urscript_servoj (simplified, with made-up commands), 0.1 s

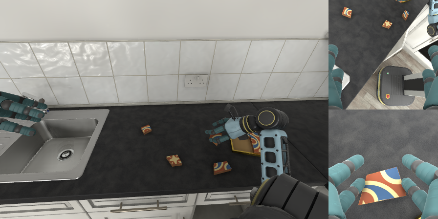R joints -11 21 62 124 63 -99 55, 361 -499 83, 71 13 -70, 18 -98 -1, 48, tips 19 -32 131, 19 32 131, -19 34 131, -19 -34 131. L joints 97 27 -70 64 -49 89 -122, 518 22 310, -21 -75 -63, -94 -3 34, 112, tips 19 66 131, 19 -66 131, -19 -66 131, -19 66 131. Torso joints 607. Base. Camera 123 -54 520, 65 -49 -58, -60 -80 0
right: servoj([-0.1905, 0.3624, 1.0770, 2.1574, 1.0977, -1.7357, 0.9538])
right: rq_move(146)
right: set_thumb([0.019, -0.032, 0.131])
right: set_index([0.019, 0.032, 0.131])
right: set_middle([-0.019, 0.034, 0.131])
right: set_ring([-0.019, -0.034, 0.131])
left: servoj([1.6885, 0.4692, -1.2184, 1.1255, -0.8515, 1.5542, -2.1267])
left: rq_move(0)
left: set_thumb([0.019, 0.066, 0.131])
left: set_index([0.019, -0.066, 0.131])
left: set_middle([-0.019, -0.066, 0.131])
left: set_ring([-0.019, 0.066, 0.131])
set_torso([0.607])
set_base([0.000, 0.000, 0.0000])

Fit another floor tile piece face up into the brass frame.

right: servoj([-0.2197, 0.5003, 1.1330, 1.9534, 1.2184, -1.7393, 0.8143])
right: set_middle([-0.019, 0.020, 0.129])
right: set_ring([-0.019, -0.019, 0.129])
left: servoj([1.6879, 0.4696, -1.2187, 1.1263, -0.8519, 1.5540, -2.1270])
set_base([0.000, 0.000, -0.0001])
